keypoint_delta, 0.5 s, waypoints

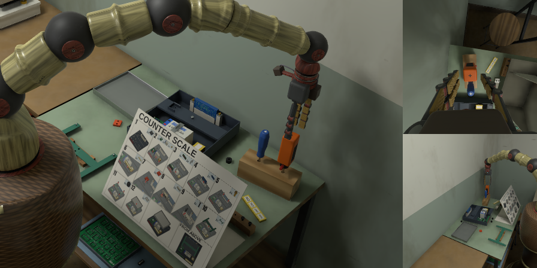R 356 1108 1317, 1 100 0, -53 0 -85, 58. Base. Camera 1367, 5 66 75, 100 -8 0

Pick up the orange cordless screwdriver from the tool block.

R500586501499501500500501500 B500500500
